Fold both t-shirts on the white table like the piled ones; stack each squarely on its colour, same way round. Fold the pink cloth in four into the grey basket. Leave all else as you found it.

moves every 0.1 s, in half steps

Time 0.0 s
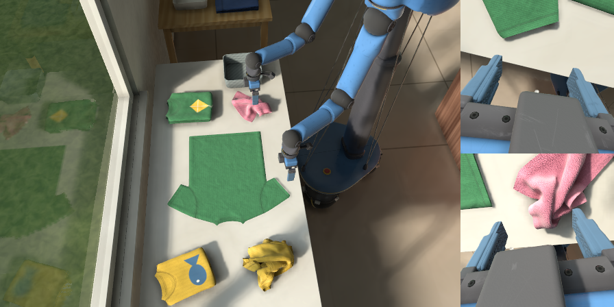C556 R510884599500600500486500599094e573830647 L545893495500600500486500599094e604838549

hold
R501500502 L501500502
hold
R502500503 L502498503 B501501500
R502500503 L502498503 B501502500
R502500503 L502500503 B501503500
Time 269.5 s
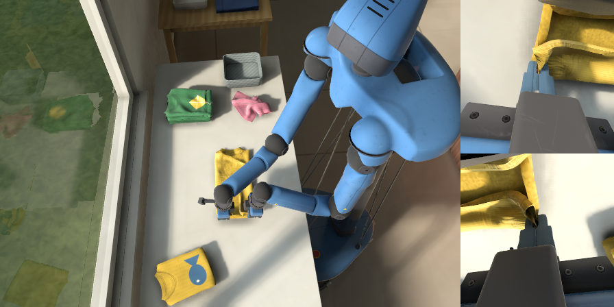C556 R472905446492600506506506400005e531852501 L501905447478597505494494600004e590873438

R500452512491500505500 L499452510490500515500
R499458510492500507500 L499460510492498514500
R500468507494500506500 L499470510494498510500
R500480504497500502500 L500482504
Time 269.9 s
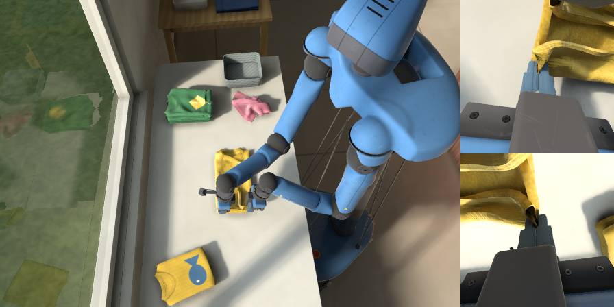C556 R472897448488599500506501400005e533855504 L501897449469595499494499600004e592873438

L500494500498500501500
hold
hold
hold
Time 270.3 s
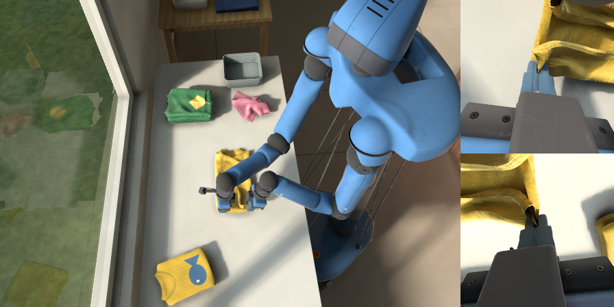C556 R472895448488599499506500400005e533855504 L501895450468595498494500600004e592873438

R500500500
hold
B500498500
B499491500
B497482500
B496473500
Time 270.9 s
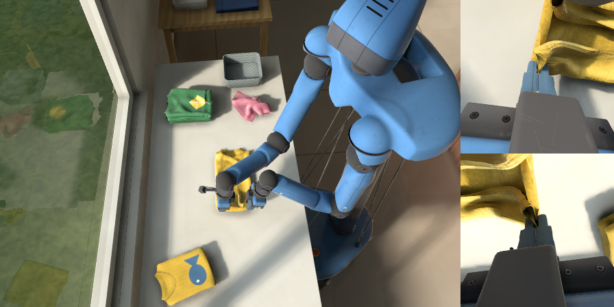C556 R471895451488599500506501400005e533855508 L501895452468595499494499600004e591873442

B494465500
B493458500
B493452500
B493448500
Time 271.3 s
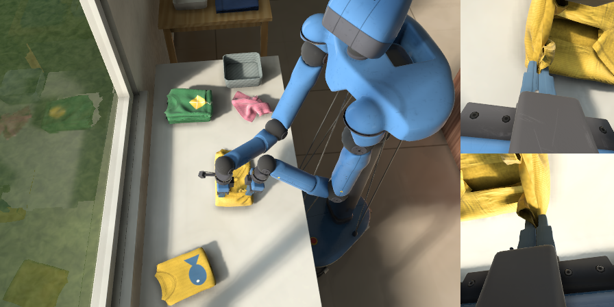C556 R470895470488599499506500400005e532855526 L500895471468595498494500600004e590873460

B492446500
B491445500
B491444500
B491445501
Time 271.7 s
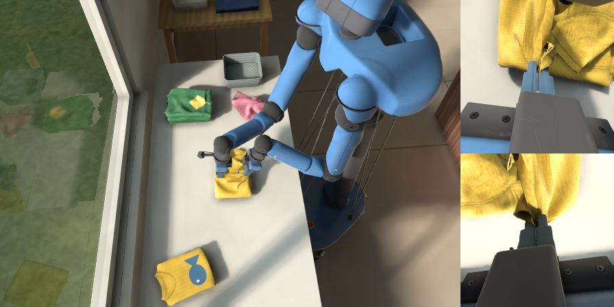C556 R468895495488599499506500400005e530855551 L498895496468595498494500600004e589873485

B492448501
B493453500
B494459499
B495466500
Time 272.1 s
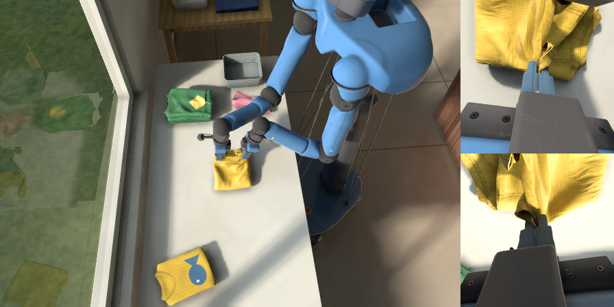C556 R467895516488599499506500400005e529855572 L496895518468595498494500600004e587873506

B496474500
B497482500
B498491500
hold
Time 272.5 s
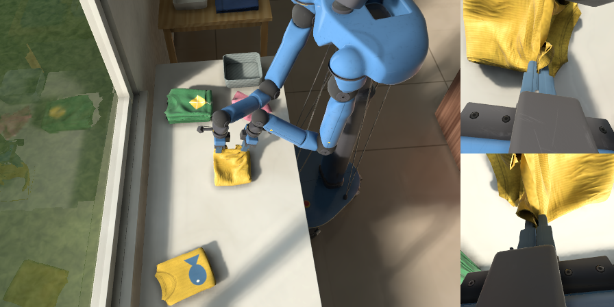C556 R467895525488599499506500400005e528855581 L496895527468595498494500600004e587873515

hold
hold
hold
hold
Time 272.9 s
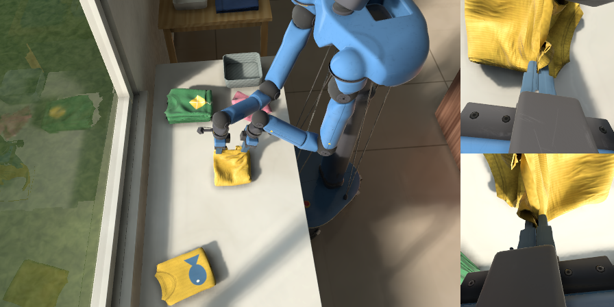C556 R467895524488599500506500400005e528855580 L496895525468595499494499600004e587873514

hold
hold
hold
R500500500 L500500500
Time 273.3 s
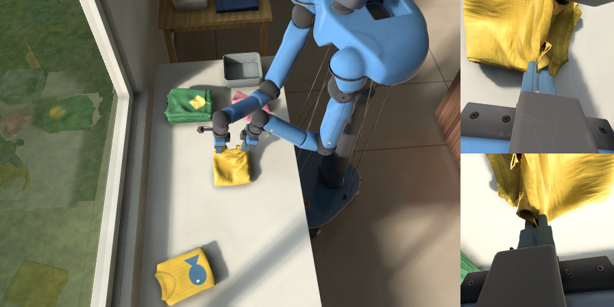C556 R467895525488599499506500400005e528855581 L496895526468595498494500600004e587873515

R501508509499500498500 L501508509497500499500
R501516518495500496500 L501516518496500498500
R502522522494500494500 L500522523495500496500
R502528522494500494500 L501528525494500497500
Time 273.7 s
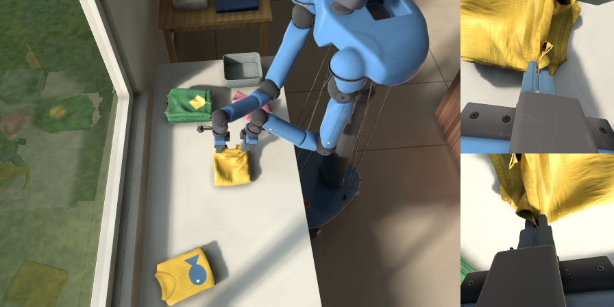C556 R467898527490599497506498400005e529857583 L496898528469595497494501600004e586873515

R501534521494500494500 L502532522492500495500
R501536518493500492500 L502536520494500494500
R500536516495500491500 L500536516494498494500
R501536513495500491500 L501534513494498494500
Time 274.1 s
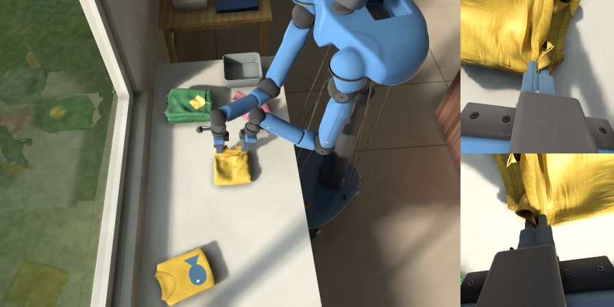C556 R467906532496600493505493400005e529859587 L496906533473596491493507599004e585873516

R501532509493498492500 L501530509494500494500
R500524507494500494500 L501526506
R500514504 L502516503499500498500
R501504502500500500500
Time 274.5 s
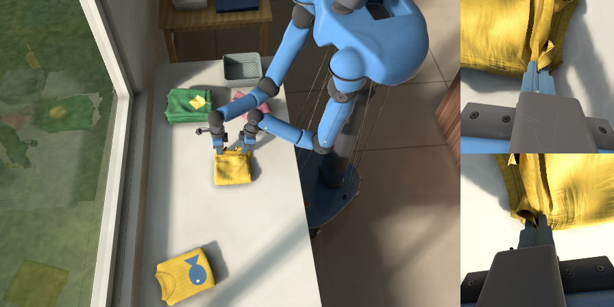C556 R467912533501599489505489401005e529859589 L496912535476596489493510599004e584873516

hold
hold
hold
hold
hold
L500500500
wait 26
R500500500500500500510 L500500500500500500510
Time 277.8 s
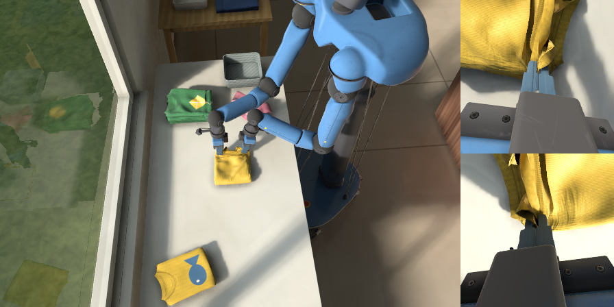C556 R467912533501599490505490401005e529859589 L496912535476596489493510599004e584873516

R500500500502500499522 L498500501500500500523
R498500501
R499500503503500501531 L499502503502500499522
R500502504 L500502504
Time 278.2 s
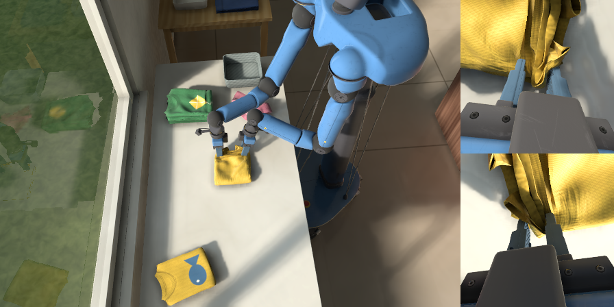C556 R467912534501600491505491401032e528859589 L496912535477597489493509599036e584872516

R500502504503498501500 L500500507503500501500
R499500510504498500500 L500500512505500501500
R500500516507500500500 L500500516507502500500
R500500523507500500500 L500500523507502500500
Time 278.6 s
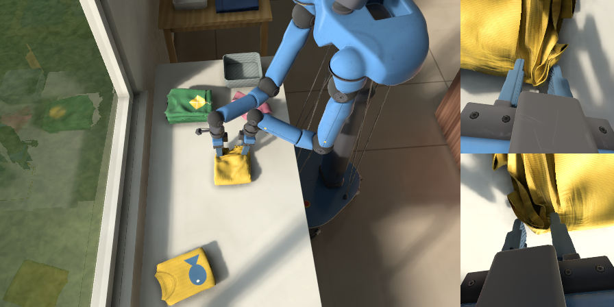C556 R467912536500600495506495400036e529859589 L496912538476597493494506600036e584872516

R498500529507500500500 L498500529507500500500
R498502536507500500500 L497502534507500500500
R499502538507500500500 L498502536
R500500523 L500500523503500501500
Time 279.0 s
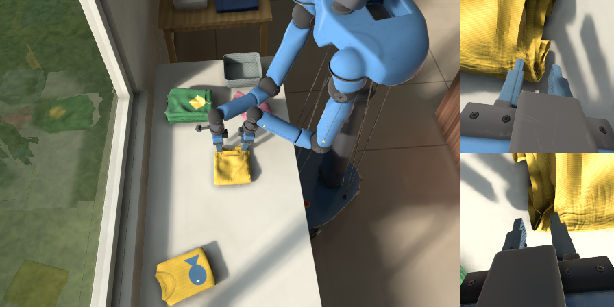C556 R466913543500600500506500400036e530860591 L495913545476597497494501600036e582872517

hold
hold
hold
hold
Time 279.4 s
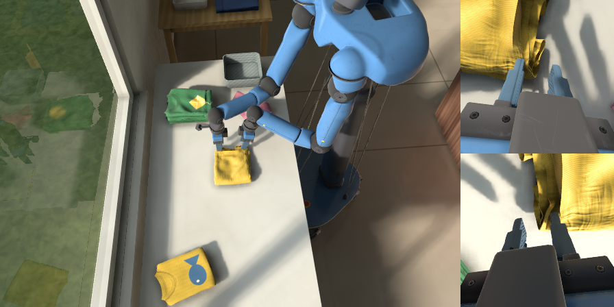C556 R466913544500600500506500400036e530861592 L495913546476597498494501600036e582872517

hold
hold
hold
hold
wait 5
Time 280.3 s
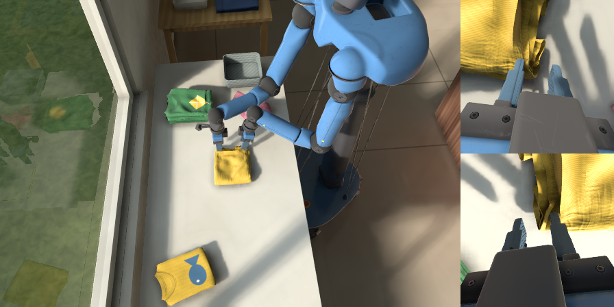C556 R466913544500600500506500400036e530861592 L495913546476597498494501600036e582872517

R498482501499502503503 L501482502500502500503
R497466502499502505508 L502464503501502502507
R496460500500500504500 L503458501
R497460495502500503511 L503460494503500501511
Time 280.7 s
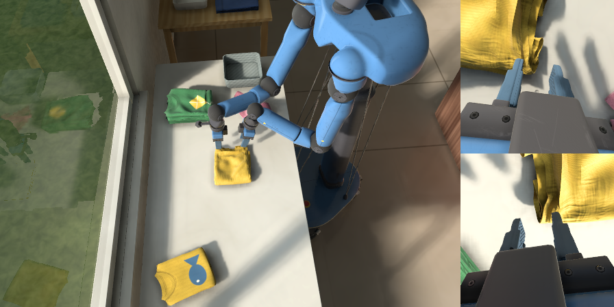C556 R466907544497600500505500400044e530861592 L496907546475597499495500600043e581872517

R498462478503500505500 L501464478
R501468462503500505503 L503468461503500501503
R502478452503500505500 L505478453504502500500
R503486454 L503486454
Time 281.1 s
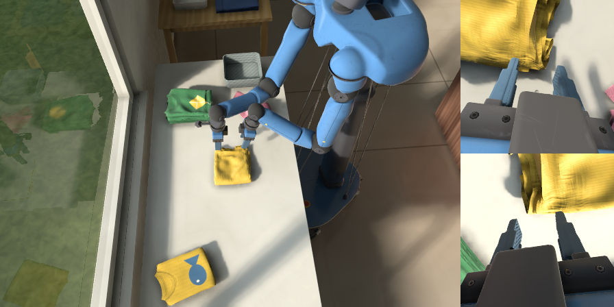C556 R465900537493600502505502400050e529858587 L496900539475597502495497600050e583872516

R503492473503500501500 L503492473503500501500
R499496491
hold
hold
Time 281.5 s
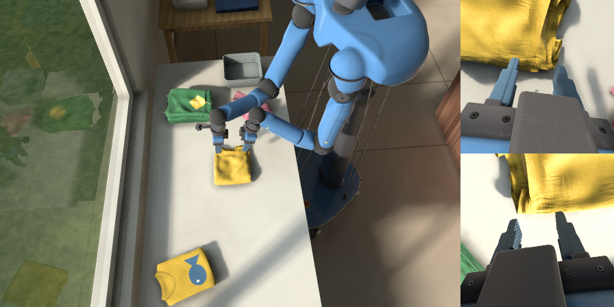C556 R466899533493600503505504400050e528856584 L497899535474597503495496600050e584873515

hold
L499500498
B501504500
B503516500
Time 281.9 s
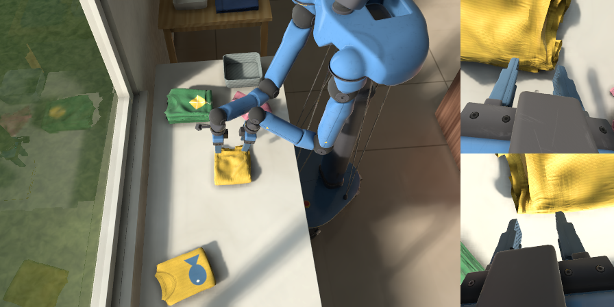C556 R466899533493600503505504400050e528856584 L496899535474597503495496600050e583872515

B505532500
L500500493500500500500 B507543500
B508545501
B507539501
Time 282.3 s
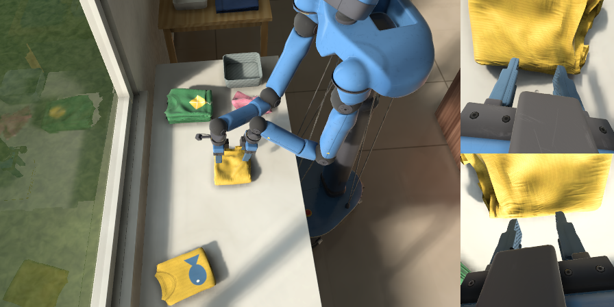C556 R467899516493600503505504400050e528856567 L497899518474597502495496600050e584872499

B504525500
L500498512
hold
hold
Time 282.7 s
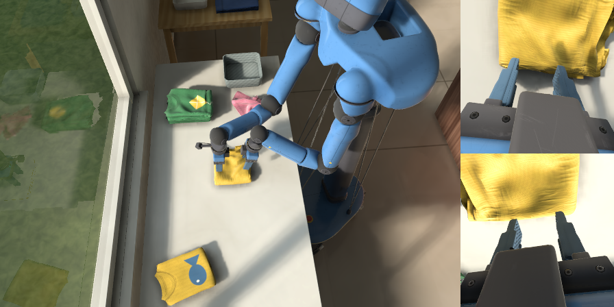C556 R467899509493600504505504400050e529856560 L498899511474597503495496600050e585872492

hold
hold
hold
hold
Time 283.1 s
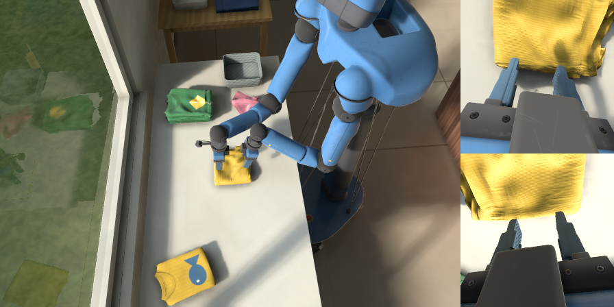C556 R467899510493600503505504400050e529856561 L498899512474597502495496600050e585872493

hold
hold
hold
R500508488503500498500 L500508488502500496500
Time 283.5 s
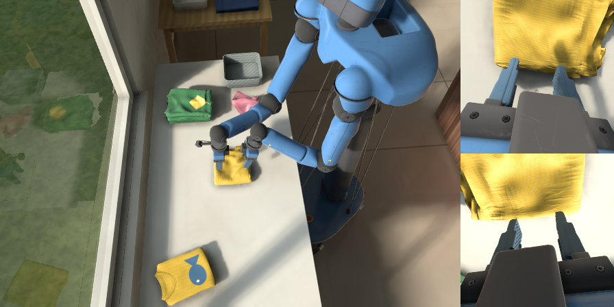C556 R467899510493600503505503400050e529856561 L498899512474597502495497600050e585872492

R502516476508500498500 L499516475507500491500
R502520468508500498500 L500522468509502488500
R503524466509500495500 L499524466511502487500
R501526467509500495500 L499526466511500487500
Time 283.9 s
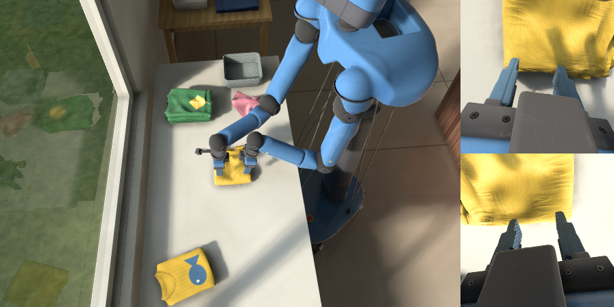C556 R467904504496599509505509401050e526852555 L498904506482598509496490599050e583872492

R501524467510500497500 L500524468511500487500
R502522471510502497500 L501522469509502488500
R502516476508502498500 L499518475506502490500
R504508486503500498500 L499510487
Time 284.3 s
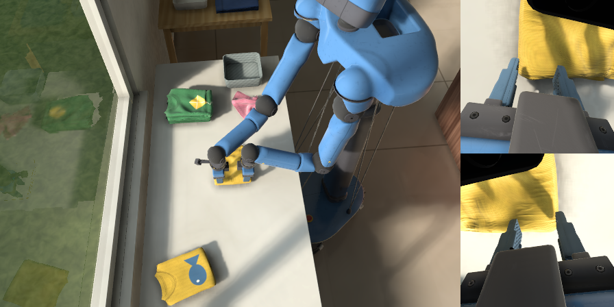C556 R468908498499599516505516401050e522844547 L498908500491598515495484599050e580872491

L501502497502500499500
R501500502
hold
hold
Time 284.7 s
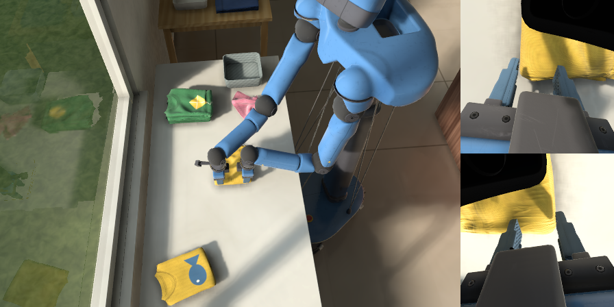C556 R468909497499599517505517402050e522843546 L498909499492598516495483598050e579872490

hold
R498500497 L501500497
R498500497
hold
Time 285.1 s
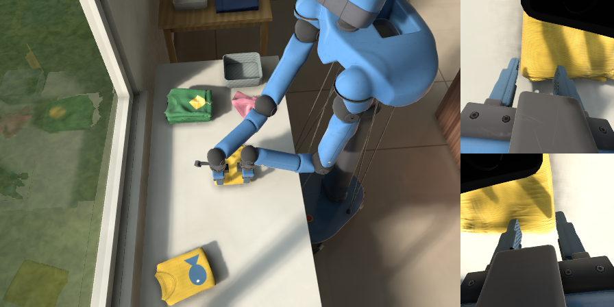C556 R468909497499599517505517402050e522842546 L498909498492598516495483598050e580872490

hold
R501514497 L500514500
R501528495 L499528498
R501534495 L499536498
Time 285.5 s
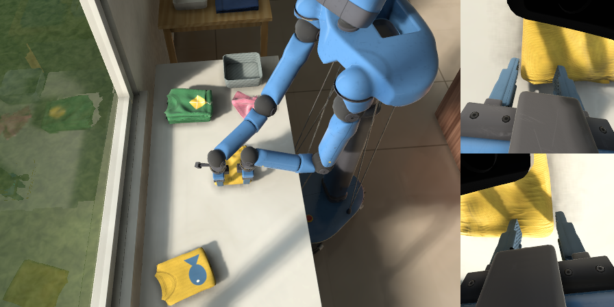C556 R468911496499599517505517402050e521841545 L498911498492598516495483598050e580872490

R501532495 L499532498
R501518497 L502520499
hold
hold
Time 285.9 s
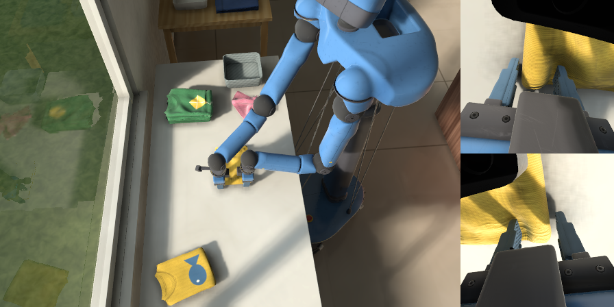C556 R468916495499599517505517402050e520839543 L497917498492598516495483598050e581872490

hold
L500500500499500498500
hold
R500502500
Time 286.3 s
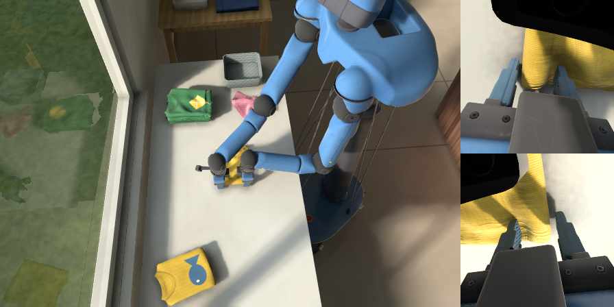C556 R468916495499599517505517402050e520839543 L498917498493598516495484599050e581872490

L500502500
R500502500 L500504500
hold
hold
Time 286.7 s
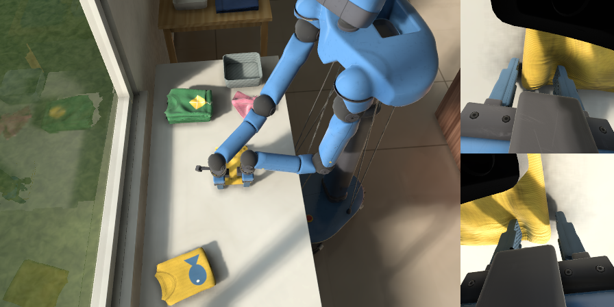C556 R468917495499599517505517402050e520839543 L498917498493598516495484599050e581872490

R501502502 L499502503
L499504503
hold
R501500502498500501494 L500500500500500500493
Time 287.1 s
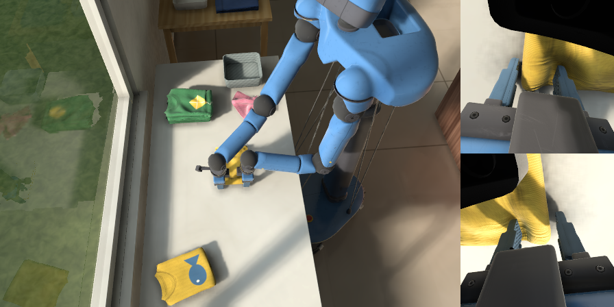C556 R468917496499599516505516401050e520839543 L497918498493598516495484599050e581872490

R500500504 L499500503
R499500505500500500488 L500502507500500500487
R499500505 L500502507
R499500505500500500481 L500500507500500500481
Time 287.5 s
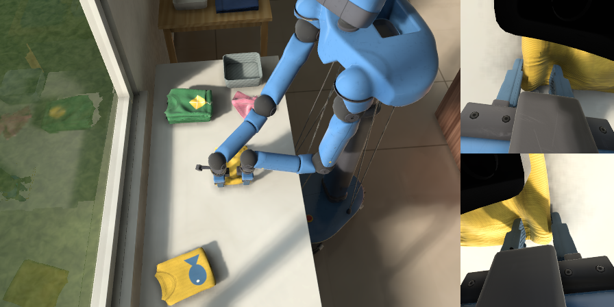C556 R468917497499599516505516401038e521841545 L497918499493598516495483599039e581872491

R499500505 L500500507
R500502507500500500490 L500504504498500501490
R500504507500500500490 L499504505498500501490
R500504507500500500496 L500504507500500500495
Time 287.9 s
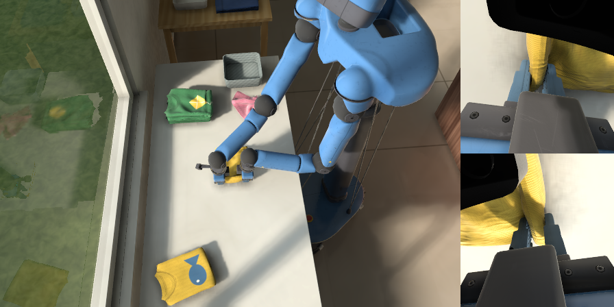C556 R468917498499599516505516401018e521842546 L497917501492598516495484599019e581872491

R500504507 L500506507
R500506507500500500492 L500506504500500500491
R500506507 L501504506
R500504507500500500494 L501506506499500498494
